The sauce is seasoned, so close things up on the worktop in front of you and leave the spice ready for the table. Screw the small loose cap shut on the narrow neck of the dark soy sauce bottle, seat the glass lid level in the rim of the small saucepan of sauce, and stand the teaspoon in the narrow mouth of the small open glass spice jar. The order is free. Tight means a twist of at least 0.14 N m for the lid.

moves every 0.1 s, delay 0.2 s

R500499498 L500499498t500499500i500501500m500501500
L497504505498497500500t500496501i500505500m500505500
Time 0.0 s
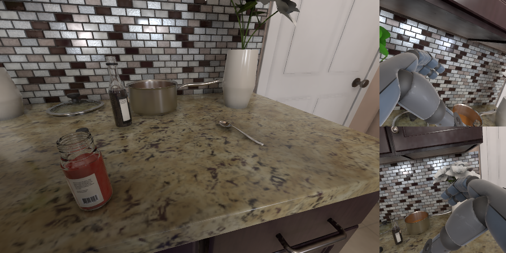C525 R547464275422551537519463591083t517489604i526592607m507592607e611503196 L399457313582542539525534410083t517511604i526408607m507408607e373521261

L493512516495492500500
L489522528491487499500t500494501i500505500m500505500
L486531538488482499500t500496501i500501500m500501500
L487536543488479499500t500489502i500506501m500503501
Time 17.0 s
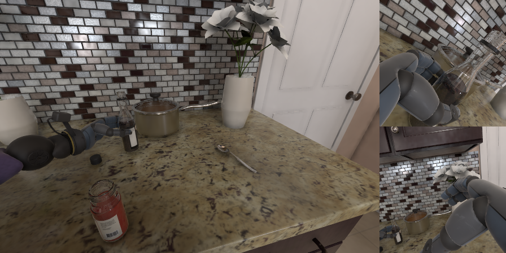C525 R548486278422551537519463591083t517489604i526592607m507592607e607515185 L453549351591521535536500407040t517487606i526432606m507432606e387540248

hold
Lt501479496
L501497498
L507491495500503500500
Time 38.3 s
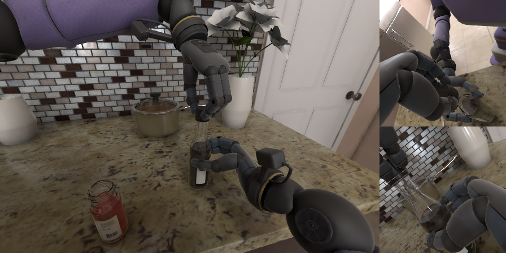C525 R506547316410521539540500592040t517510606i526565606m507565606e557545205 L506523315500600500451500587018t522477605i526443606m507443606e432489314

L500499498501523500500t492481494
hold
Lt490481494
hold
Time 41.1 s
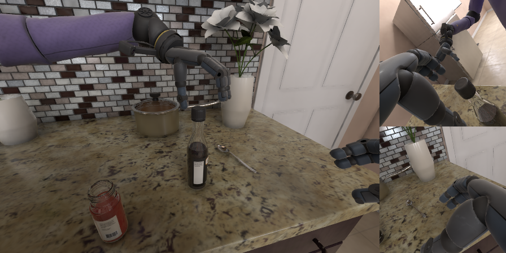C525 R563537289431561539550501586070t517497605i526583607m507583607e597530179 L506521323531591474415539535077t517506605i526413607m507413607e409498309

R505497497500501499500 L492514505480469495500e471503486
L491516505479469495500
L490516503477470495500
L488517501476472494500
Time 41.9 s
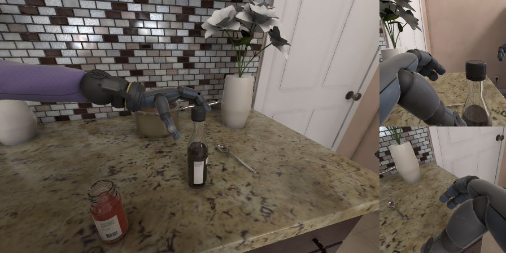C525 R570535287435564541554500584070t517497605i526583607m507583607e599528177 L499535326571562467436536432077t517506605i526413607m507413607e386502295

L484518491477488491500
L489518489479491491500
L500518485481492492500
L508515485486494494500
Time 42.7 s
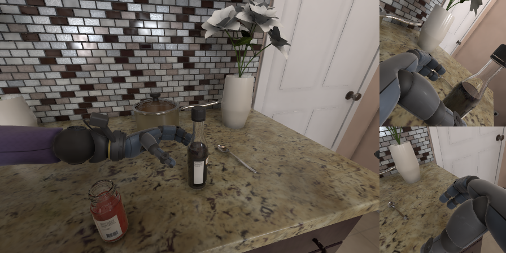C525 R570535287435564541554500584070t517497605i526583607m507583607e599528177 L494548320590527466464500407077t517506605i526413607m507413607e382519281

L502499497t500494500i500505500m500505500
L508501495501499500500
L514502492t500494500i500505500m500505500
L517502491500499500500t500495500i500505500m500505500
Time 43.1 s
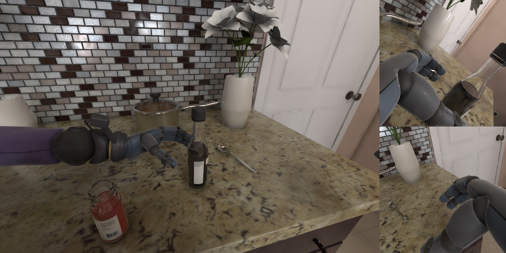C525 R570535287435564541554500584070t517497605i526583607m507583607e599528177 L496548319590527466465500406069t517502606i526417607m507417607e383519281

L517501492t499494500i500505500m500505500
L513501494t499494500i500505500m500505500
L507500496t500494500i500505500m500505500
L502499498t500495500i500505500m500505500
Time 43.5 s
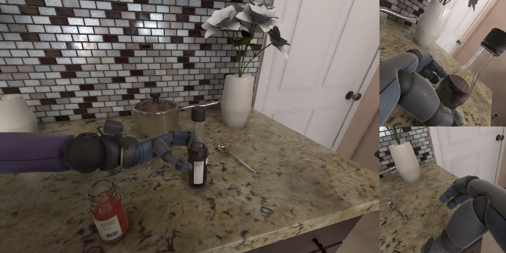C525 R570535287435564541554500584070t517497605i526583607m507583607e599528177 L503549316591527467466500406057t517495605i526423607m507423607e388522284

Lt500495500i500505500m500505500
L500499499t500496500i500505500m500505500
Lt500496500i500505500m500505500
Lt500501500i500505500m500505500
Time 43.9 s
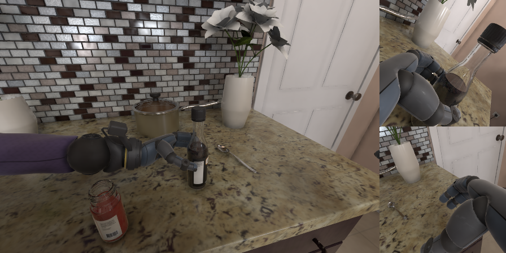C525 R570535287435564541554500584070t517497605i526583607m507583607e599528177 L503549315590527467466500406046t517490606i526429607m507429607e388522284

Li500505500m500505500
Lt500498500i500501500m500501500
Lt501488499i500505499m500502499
Lt501479497i500510497m500504499
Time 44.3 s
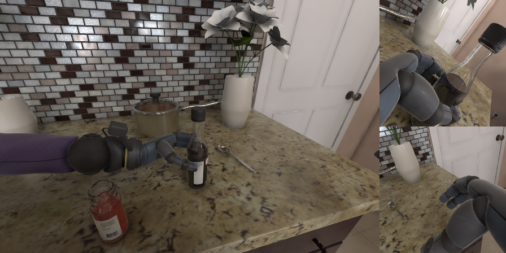C525 R570535287435564541554500584070t517497605i526583607m507583607e599528177 L503550316590527467466500406043t517491606i526433607m507433607e388522284

Lt501477496i500513496m500507498
Lt501479496i500514496
Lt501478496i500516496m500509498
hold
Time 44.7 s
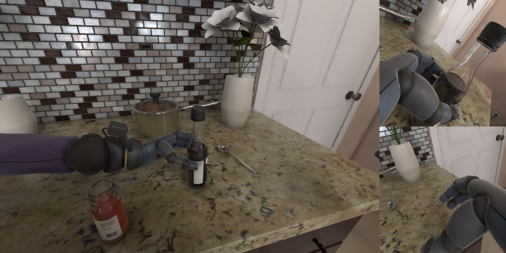C525 R570535287435564541554500584070t517497605i526583607m507583607e599528177 L503550315590527467466500406039t517487605i526433606m507433606e388522284

hold
hold
hold
L499498499
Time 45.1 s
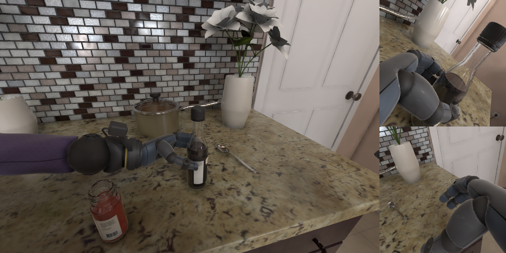C525 R570535287435564541554500584070t517497605i526583607m507583607e599528177 L503550315590527467466500406039t517487606i526433606m507433606e388522284

hold
hold
L494491504500498500500
L486484510500496500500
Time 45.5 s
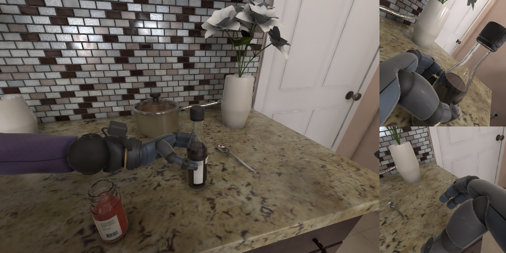C525 R570535287435564541554500584070t517497605i526583607m507583607e599528177 L503549315590527467466500406039t517487606i526433606m507433606e388522284

L475484519500493499500
L466491525500490499500e482490490
L462495527501488500500e482493486
L461496526501487500500
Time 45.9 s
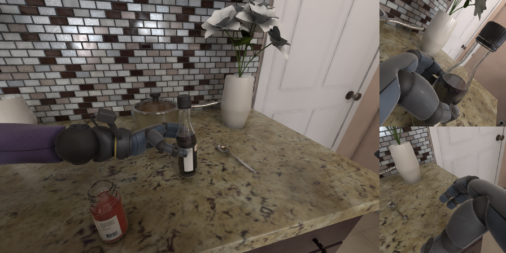C525 R570535287435564541554500584070t517497605i526583607m507583607e599528177 L494545324593527476475500403039t516487606i526433606m507433606e382517282

L460498525500486500500
L460499525500486500500
L460499524500486500500
L460500524500485500500
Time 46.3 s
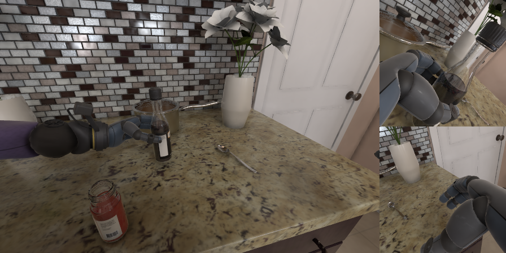C525 R570535287435564541554500584070t517497605i526583607m507583607e599528177 L477544336596527495495500400039t516487606i526433606m507433606e375516274

L459501523500485500500
L461503522500486499500
L468508517500488499500
L477512512500490500500
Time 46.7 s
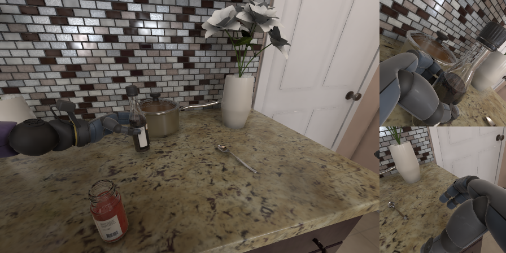C525 R570535287435564541554500584070t517497605i526583607m507583607e599528177 L460546347595527516516500401039t516487606i526433606m507433606e371516267

L487508506501494500500
L496502501501497500500
hold
hold
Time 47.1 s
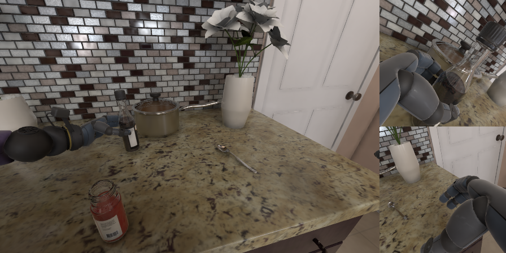C525 R570535287435564541554500584070t517497605i526583607m507583607e599528177 L453550351593527525526501403039t517487606i526433606m507433606e372520263

Lt501483497i500511497m500506499
Lt500494500i500504500m500502500
Lt500501500i500499500m500499500
Lt500503500i500497500m500497500
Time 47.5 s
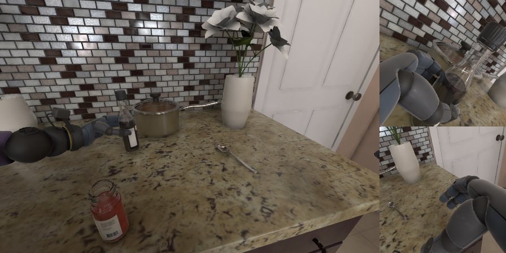C525 R570535287435564541554500584070t517497605i526583607m507583607e599528177 L454550351593527526526501404040t517488606i526433606m507433606e372520264

Lt500505500i500495500m500495500
Lt500509500i500490500m500490500
Lt500507500i500493500m500493500
Lt500503500
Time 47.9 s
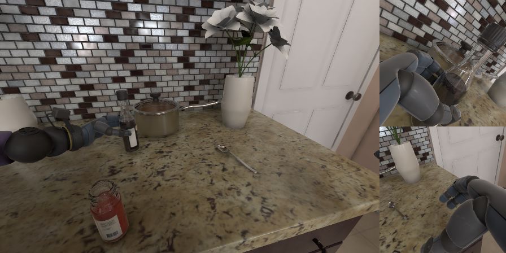C525 R570535287435564541554500584070t517497605i526583607m507583607e599528177 L454550351593527526526501404051t517494606i526427607m507427607e372520264

L497498498
L482495494
L469493487500501500500
L469496473502508503500
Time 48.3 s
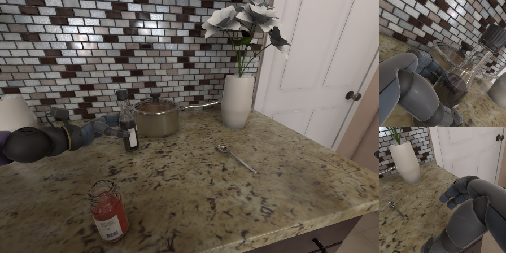C525 R570535287435564541554500584070t517497605i526583607m507583607e599528177 L451549350593527526526501404058t517497606i526423607m507423607e371519261

L479501461506515507500e499514453
L500509454507521511500e501510467
L522514453508525514500e499501488
L541516461507527517500e496491517
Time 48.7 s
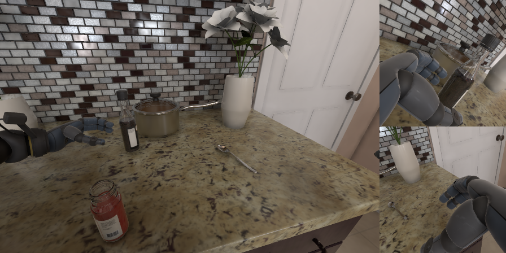C525 R570535287436564541554500584070t517497605i526583607m507583607e600528177 L443550335593535509507509401058t517497606i526423607m507423607e369523245

L551514470507527518500e495480543
L550510481506523516500e499476557
L544507489505518514500e506479556
L539503495505515513500e512486548
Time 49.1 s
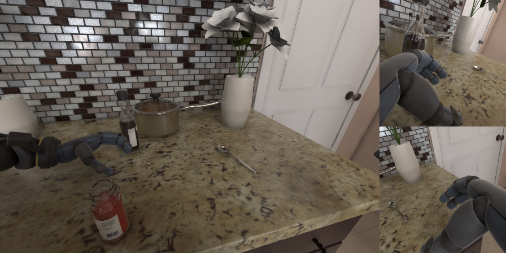C525 R570535287435564541554500584070t517497605i526583607m507583607e599528177 L462557321580557480466515407058t517497606i526423607m507423607e368517259

L534500499505512512500e517495538
L537499503505512512500e527517526
L545498507507514515500e543537521
L554495515509514517500e561545523
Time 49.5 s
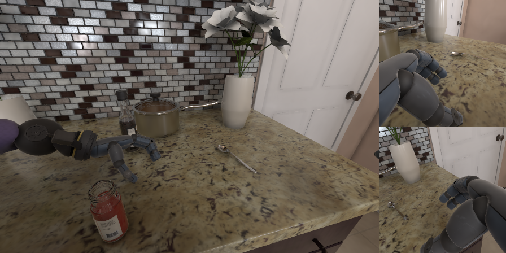C525 R570535287436564541554500584070t517497605i526583607m507583607e599528177 L477559320563572470446513417058t517497606i526423607m507423607e376516275

L558491522510513518500e577541527
L559487526510512517500e581524533
L557485529510511516500e577502538
L554484533511509515500
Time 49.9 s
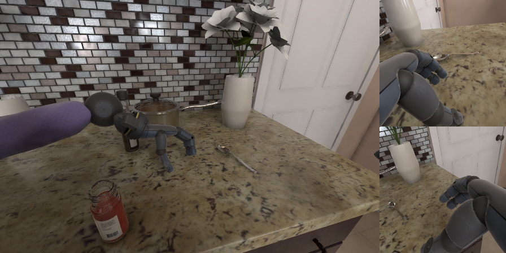C525 R570535287436564541554500584070t517497605i526583607m507583607e599528177 L500557329537588471428508431058t517497606i526423607m507423607e405532286

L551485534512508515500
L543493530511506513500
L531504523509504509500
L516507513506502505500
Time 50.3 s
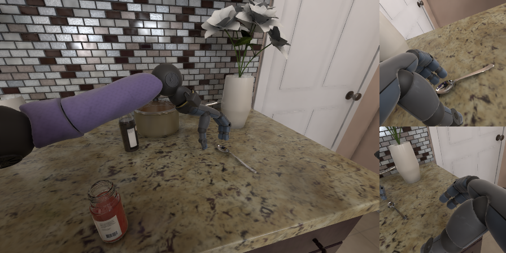C525 R570535287435564541554500584070t517497605i526583607m507583607e599528177 L521553343513598483419501442058t517497606i526423607m507423607e434524299

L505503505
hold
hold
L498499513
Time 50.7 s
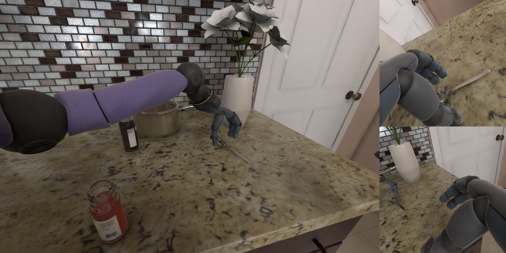C525 R570535287435564541554500584070t517497605i526583607m507583607e599528177 L526556347508599488418500443058t517497606i526423607m507423607e440522300

L497498528
L498497534500499500500
L498498530
L498498518
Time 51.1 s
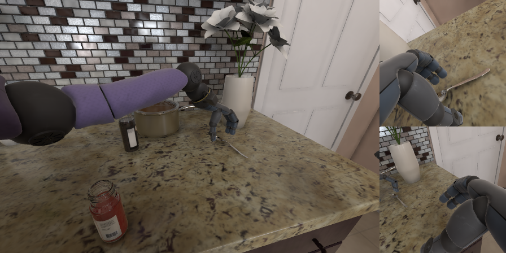C525 R570535287435564541554500584070t517497605i526583607m507583607e599528177 L525556357508599488418500443058t517497606i526423607m507423607e445517303

hold
hold
L499498499
hold
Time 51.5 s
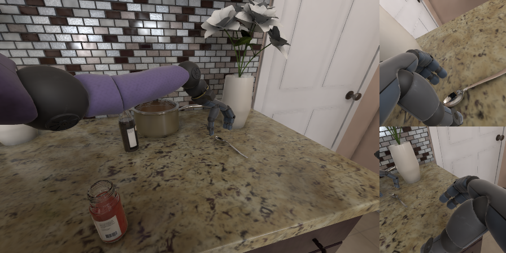C525 R570535287435564541554500584070t517497605i526583607m507583607e599528177 L525555362508599488418500443058t517497606i526423607m507423607e448514304

hold
L501501500500502500500t500496500i500505500m500505500
L503504501500504499500
L503509501500505499500t500496500i500505500m500505500
L502513501t500496500i500505500m500505500
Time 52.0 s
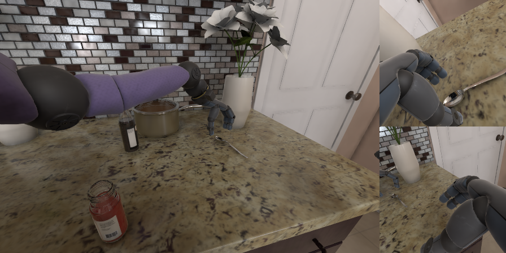C525 R570535287435564541554500584070t517497605i526583607m507583607e599528177 L526556362508599488417500444054t517495606i526425607m507425607e450513304

L501514500500502500500i500505500m500505500
L500512499t500497500i500505500m500505500
L499509498t500496500i500505500m500505500
L499505498i500505500m500505500
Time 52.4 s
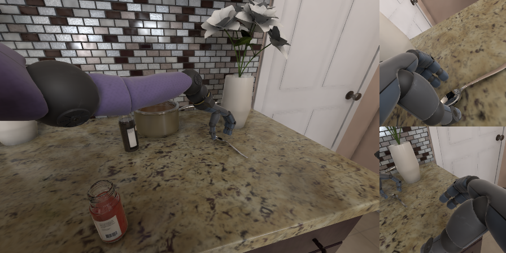C525 R570535287435564541554500584070t517497605i526583607m507583607e599528177 L527562363508599487415500448044t517491606i526431607m507431607e454512303

Lt500496500i500505500m500505500
Lt500496500i500505500m500505500
Lt500496500i500505500m500505500
Lt500495500i500505500m500505500
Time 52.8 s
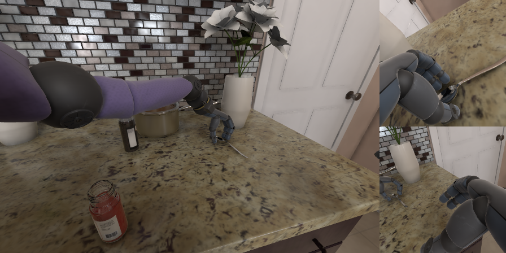C525 R570535287435564541554500584070t517497605i526583607m507583607e599528177 L527564363508599487415500448034t517487606i526437607m507437607e455513302

Lt500495500i500505500m500505500
Lt500495500i500505500m500505500
Lt500499500i500505500m500501500
Lt500501500i500505500m500499500
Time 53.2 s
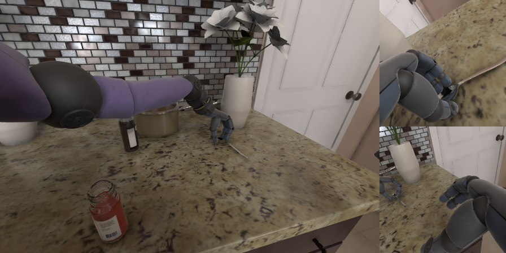C525 R570535287435564541554500584070t517497605i526583607m507583607e599528177 L527564363508599487415500448023t517482606i526443607m507443607e455513302

Li500505500
hold
Li500506500
hold
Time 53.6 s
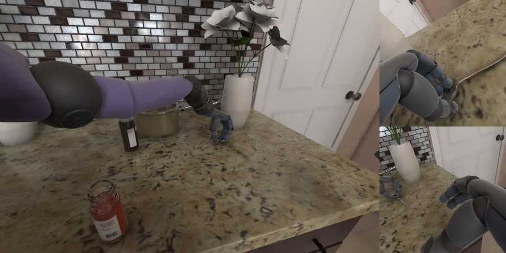C525 R570535287435564541554500584070t517497605i526583607m507583607e599528177 L527564363508599487415500448020t517482606i526446607m507446607e455513302

hold
Li500504500
Lt500491498i500505498m500503499
Lt501485497i500509497m500505498
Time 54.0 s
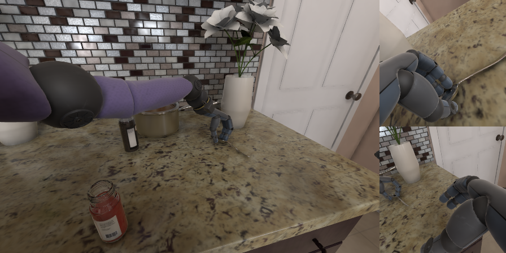C525 R570535287435564541554500584070t517497605i526583607m507583607e599528177 L527564363508599487415500448020t517482606i526447607m507447607e455513302

Lt501481495i500511495m500506497
Li500509496m500504498
Li500508497m500503499
Lt501492498m500504499
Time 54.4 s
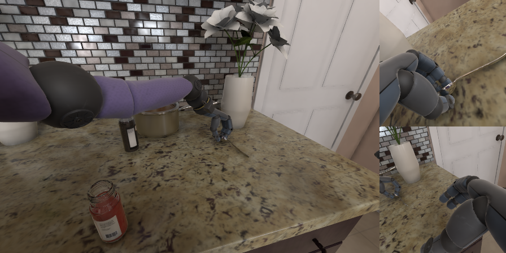C525 R570535287435564541554500584070t517497605i526583607m507583607e599528177 L527564363508599487415500448002t517470604i526452605m507452605e455513302

L498499498i500509497
Lt501491497i500510496m500505498
L498499498500500501500t500495499i500507498m500503499
Lt500493498i500508497m500504499
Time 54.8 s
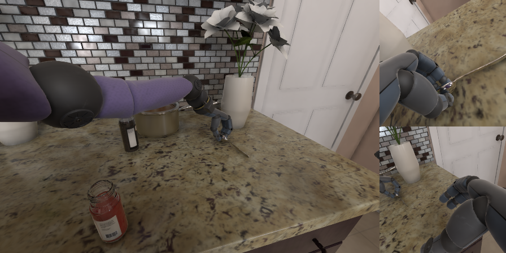C525 R570535287435564541554500584070t517497605i526583607m507583607e599528177 L527564363509599487415501448002t517470604i526452605m507452605e455513303

Lt500491497
Lt501489496i500509495m500504498
L498490498
L498472498501501499500t501488496i500510495m500505498
